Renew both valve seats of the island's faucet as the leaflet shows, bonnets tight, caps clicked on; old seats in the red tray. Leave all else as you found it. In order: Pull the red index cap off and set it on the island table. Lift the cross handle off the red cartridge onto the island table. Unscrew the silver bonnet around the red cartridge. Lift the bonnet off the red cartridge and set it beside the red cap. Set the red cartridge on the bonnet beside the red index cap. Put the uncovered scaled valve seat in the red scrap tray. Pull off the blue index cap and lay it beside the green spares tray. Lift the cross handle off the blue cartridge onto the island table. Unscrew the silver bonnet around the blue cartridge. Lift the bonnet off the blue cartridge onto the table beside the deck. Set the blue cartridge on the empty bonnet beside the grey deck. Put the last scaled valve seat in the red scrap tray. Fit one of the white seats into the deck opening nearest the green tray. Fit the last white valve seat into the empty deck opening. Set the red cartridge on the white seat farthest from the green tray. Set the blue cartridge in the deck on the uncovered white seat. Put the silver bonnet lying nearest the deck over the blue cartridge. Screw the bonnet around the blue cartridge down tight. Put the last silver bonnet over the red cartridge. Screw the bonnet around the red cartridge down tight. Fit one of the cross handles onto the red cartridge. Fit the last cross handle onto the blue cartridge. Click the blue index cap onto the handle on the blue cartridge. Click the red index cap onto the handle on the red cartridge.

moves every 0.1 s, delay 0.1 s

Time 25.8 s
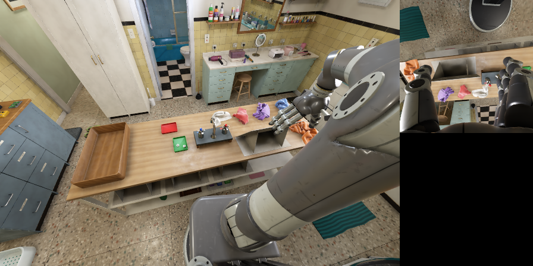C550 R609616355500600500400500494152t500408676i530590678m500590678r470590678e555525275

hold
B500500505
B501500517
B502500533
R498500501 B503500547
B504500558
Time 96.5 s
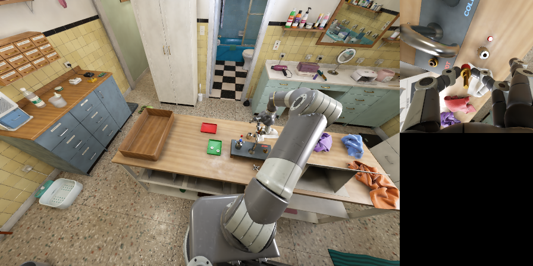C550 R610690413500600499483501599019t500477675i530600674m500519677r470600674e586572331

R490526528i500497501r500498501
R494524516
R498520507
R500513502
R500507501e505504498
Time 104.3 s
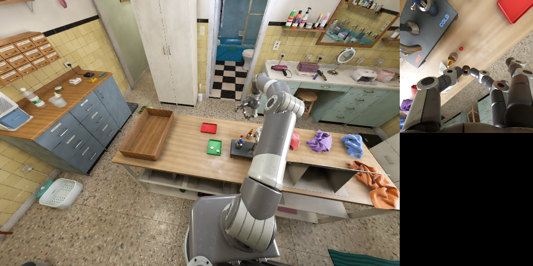C550 R587676438500600500449500586015t500479675i530595676m500517678r470596676e573581344

R455507520500491500500
R453509517501491500500
R453511514501490500500
R453513511501491500500
R452516507500491500500
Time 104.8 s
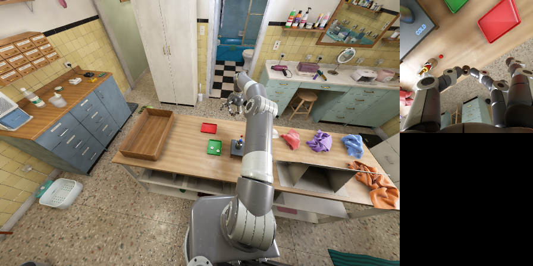C550 R561680449500600500434500575015t500479675i530595676m500517678r470595676e558591353

R452517504500491500500
R453519500501492500500
R455522498501492501500e486506504
R457524496500493501500e486510504
R459528494500493500500e485509503
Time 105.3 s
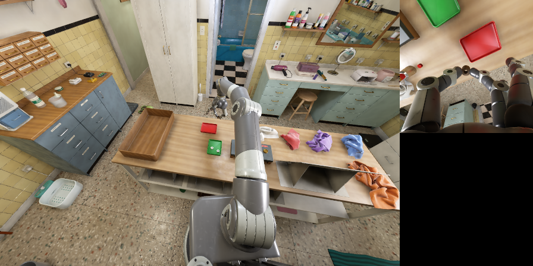C550 R535691451500600500423500563015t500479675i530595676m500517678r470595677e547596356

R462532492500493500500
R466534492501494500500
R475535493501495500500
R483533495500496501500
R491527497500497501500
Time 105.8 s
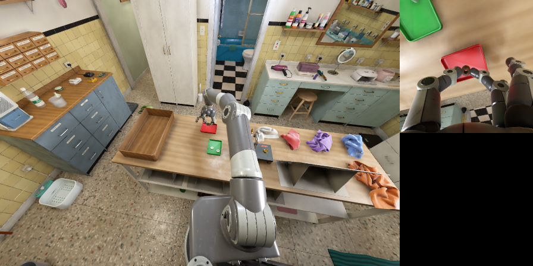C550 R516709447501600500416501554015t500479675i530595676m500517678r470595677e538603358

R496520499501498500500
R500512499
R501507499
R501503500
R500501500
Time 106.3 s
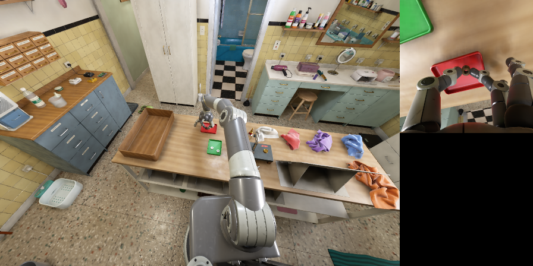C550 R513719446500600500414500551015t500479675i530595676m500517678r470595677e537609359

R500500500
hold
hold
R500505499
R500510498
R500511499
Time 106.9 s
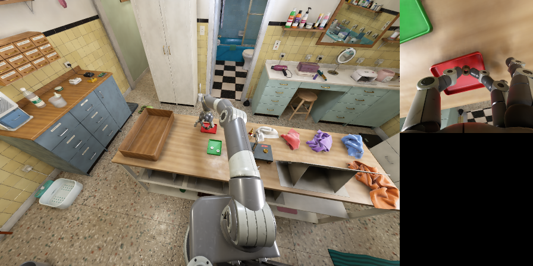C550 R513720446500600500414500551015t500479675i530595676m500517678r470595677e537610359

R500508500
R500506500t500510496m500487495
R500504500
hold
hold
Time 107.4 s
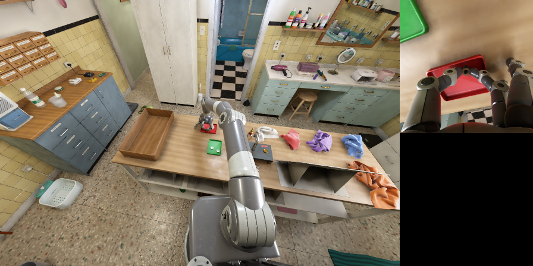C550 R513724446500600500414500551015t500479675i530595676m500517678r470595677e536613360

Rt500505499m500493498
R500500500500499500500t500499500m500499500
Rt500498500m500501500
Rt500497500m500502500
Rt500496500m500504500
R500499500t500495500i500508496m500507500r500508496
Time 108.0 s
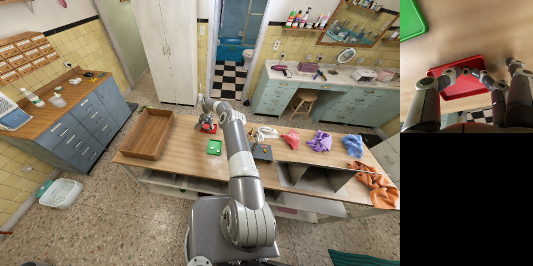C550 R513724446500600500414500550020t500476675i530595676m500519678r470595677e536613359

R500490500i500517491r500517491
R501480500t500498500i500520489r500517490
R502468498500501500500i500516489m500501500r500516490
R504459496500503500500i500512491r500512491
R508455492499505500500i500510492r500511491e513462491
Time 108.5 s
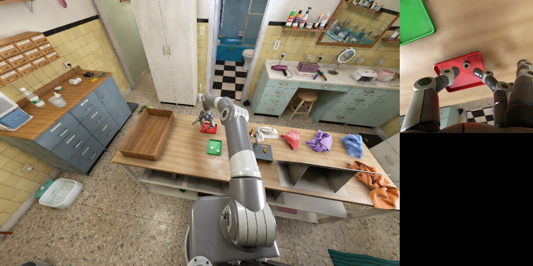C551 R514714445500600501414500551030t500473675i530615665m500526678r470615665e538606359

R513455488499507500500i500507494r500507493e518460488
R519457484499509500500r500505496
R522461479499509501500
R525465476499510501500i500504497
R528468475499511500500
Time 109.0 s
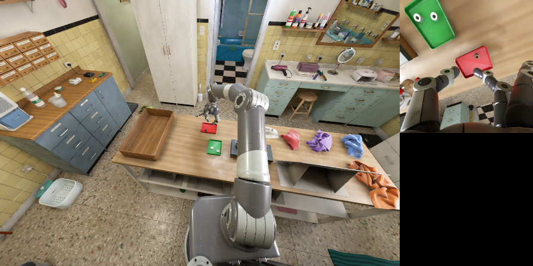C550 R523690437500600501423499563030t500473676i530621660m500526678r470625657e547582351

R530471472499512500500i500503497
R531475471499513500500
R533478470499513500500
R534481469498513500500
R534485468498513500500
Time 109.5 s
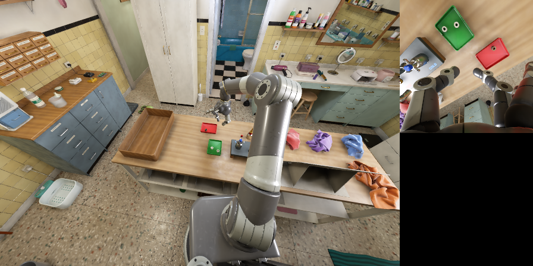C550 R540676421500600501440499580030t500473676i530625657m500526678r470625657e557561337

R535488467499512500500
R536492467499512500500
R536495467499512500500
R536501468499510500500
R534507469499509500500
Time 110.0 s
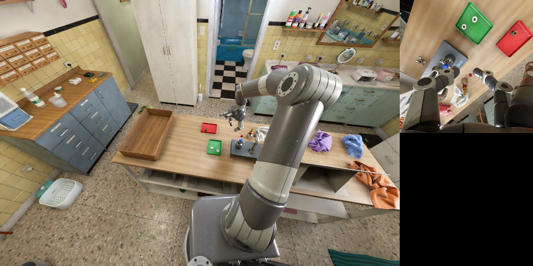C550 R560671403500600501460499592030t500473676i530625657m500526678r470625657e564548322

R529514473499509500500e513496488
R522519480499508500500
R513519489500506500500
R505517495500504500500
R500512498
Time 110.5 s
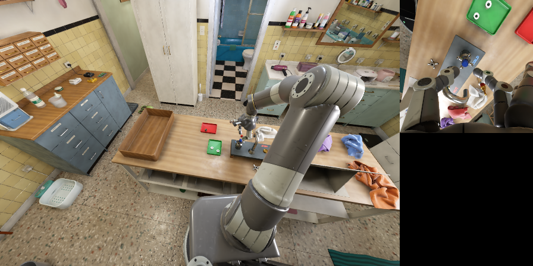C550 R572680391500600500474500597030t500473676i530625657m500526678r470625657e569546316

R500506500
R501502500
hold
R500500500
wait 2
R500508500
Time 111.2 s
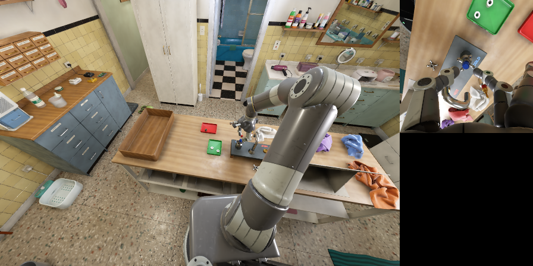C550 R572682391500600500475500597030t500473676i530625657m500526678r470625657e570547317

R500515499
R500517500
R500514500
R499510500
R499506500
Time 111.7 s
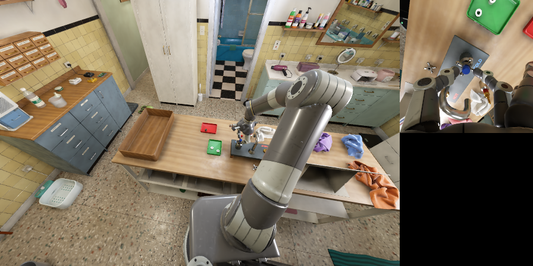C550 R572690391500600500475500597030t500473676i530625657m500526678r470625657e571550321

R500502500
hold
hold
Rt500504501m500495500
hold
Rt500505500m500494500
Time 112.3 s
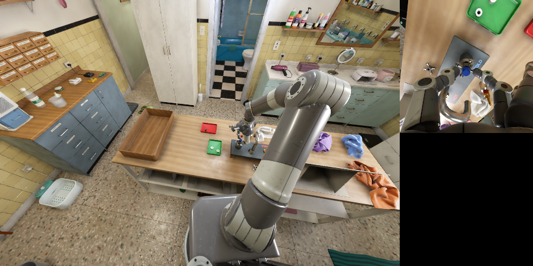C550 R572691391500600500475500597026t500474676i530625657m500524678r470625657e571551322

Rt500506500m500494500
Rt500506500m500494500
Rt500506500m500494500
Rt500503499i500499501m500495498
R500500500500499500500t500508496i500494505m500486494r500497503
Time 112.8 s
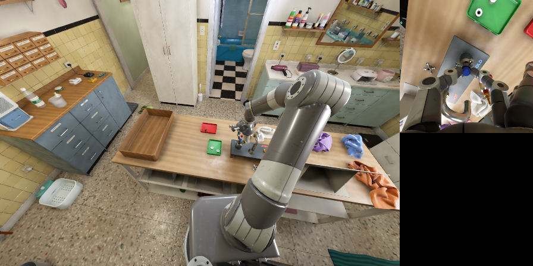C550 R572690391500600500475500597015t500479677i530625657m500518679r470625657e571551322

R500499500t500513494i500493506m500478490r500493506
Rt500515493i500492506m500477489r500492506
R500497500t500516494i500492506m500476489r500492506
Ri500492506r500492506
R500496500t500515494i500492505r500492505
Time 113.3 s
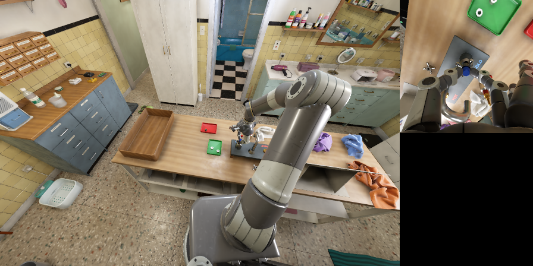C551 R572690391500600500474500597013t500480676i530615665m500517678r470615664e571551321

R500497499i500492505r500492505
R500498500i500492505r500492505
R500496500i500492505r500492505
R499489500500501500500i500492505r500492505
R498482501500502500500i500492504r500493504
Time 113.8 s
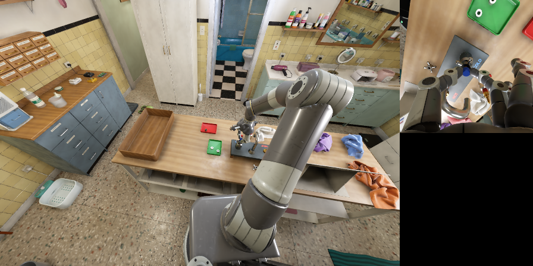C551 R572688391500600500474500597013t500481676i530603673m500517678r470603672e571550320

R494480507500503500500
R489485513500506500500
R482499520499508500500i500497501r500498500
R478514526499509500500
R478527526500510500500r500498501
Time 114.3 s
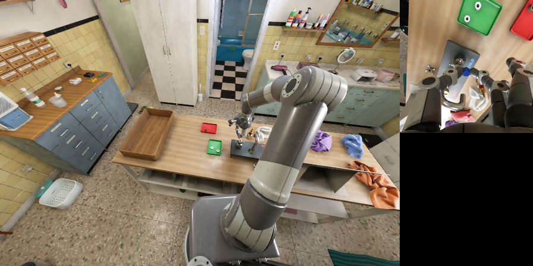C550 R566682398500600500484500599013t500481676i530595676m500517678r470597676e567549321

R481535523501511500500
R484541519501511500500e494529529
R486544516501511499500e495531527
R490546512501510499500e494531525
R493546508501509500500e494530522
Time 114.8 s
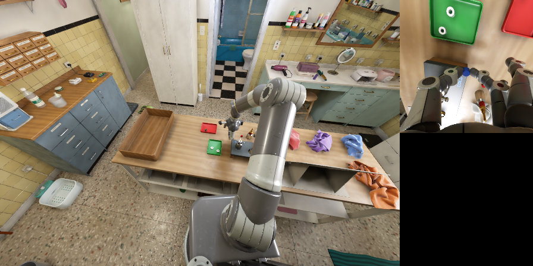C551 R556704409500600499506501600013t500481676i530594676m500517678r470596676e563564337

R496541504501508500500
R498535502501507500500
R500527501501504500500
R500520500501502500500
R500512500
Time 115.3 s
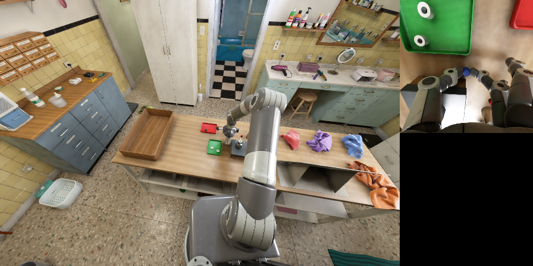C550 R555723411500600499518501598013t500481676i530594676m500517678r470595676e560579347

R500506500
hold
hold
Rt500511496m500482493
Rt500504499m500494498
Rt500499500m500501500
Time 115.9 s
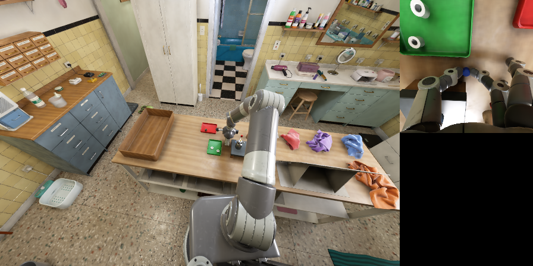C550 R554726411500600500518500598013t500481676i530594676m500517678r470595676e560581348

Rt500498500m500502500
R500501500500499500500t500497500m500503500
R500499500t500496500m500503500
R500491500t500489500i500514493m500511500r500514492
R500482500t500491500i500520489m500509500r500517490
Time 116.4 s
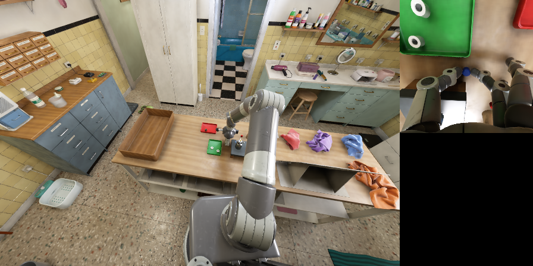C550 R555725411500600500517500598020t500477676i530594676m500520678r470595676e560581348

R500473499t500494500i500522486m500506500r500517490
R500468499i500516489r500516489
R500464500500498500500i500512491r500513490
R501462499500496500500i500507494
R504458495499491500500r500505496
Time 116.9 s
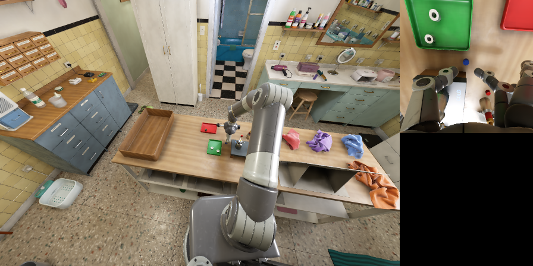C550 R555710411500600501516499599036t500469676i530621660m500528678r470619662e560570342

R508455492499485500500i500502498
R512456486499480500500
R517460480499476500500e517474470
R522468475499475500500
R526477471499475500500
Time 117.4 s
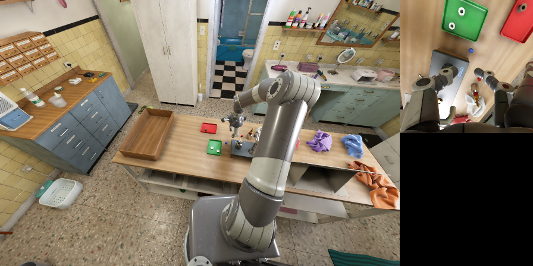C550 R560687405500600501485499599036t500469676i530625657m500528678r470624657e565554329

R524492472499477501500
R520506477499480501500
R514519485499485500500
R508527492499490500500
R503525496
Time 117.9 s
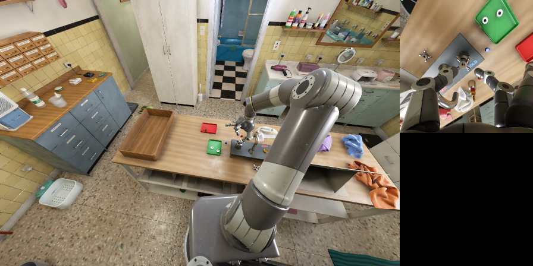C550 R571685392500600500447499585036t500469676i530625657m500528678r470624657e573549319

R501519499
R500512500r500500499
R500506500
R500502500r500501499
hold
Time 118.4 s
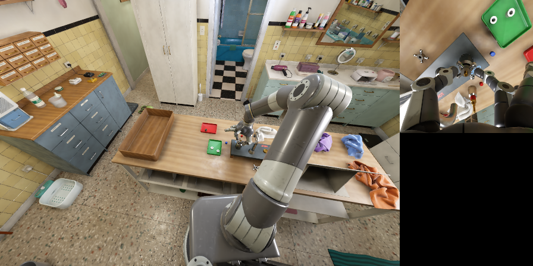C550 R572694391500600500444500583036t500469676i530625657m500528678r470623658e575554322

hold
Rt500505500m500494500
R499500500500499500500
Rt500505500m500494500
R499500499t500505500m500494500
R500500499t500505500m500494500
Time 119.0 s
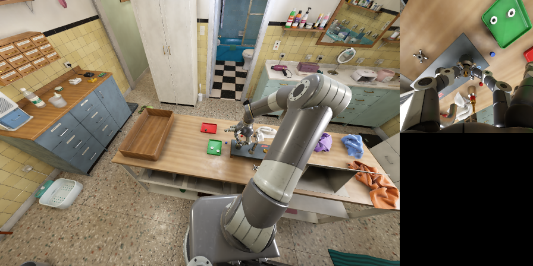C550 R572694391500600500443500582027t500473676i530625657m500523678r470625657e575554323

Rt500505500m500494500
Rt500503499m500495498
Rt500509496i500495505m500484493r500495505
R500499500t500515493i500493506m500475488r500493506
R500498500t500518493i500493506m500473487r500493506
